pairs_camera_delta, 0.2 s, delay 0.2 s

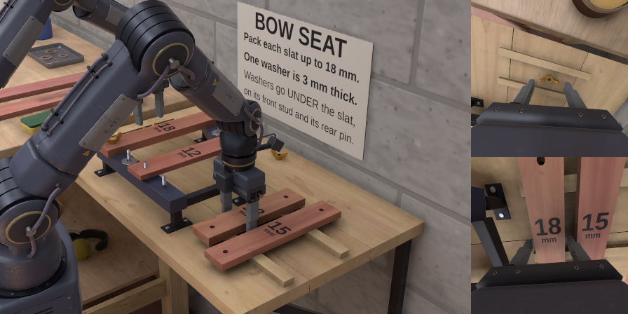R 7 123 1329, 1 89 45, 60 36 -72, 71. L -228 -107 1746, 1 89 45, 67 -34 67, 61. Base. Camera 735, -1 -89 -45

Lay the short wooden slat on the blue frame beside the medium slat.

R: position x=+0 y=+0 z=+1 grip=-40 | base forward=+0 left=+0 turn_left=+0.0
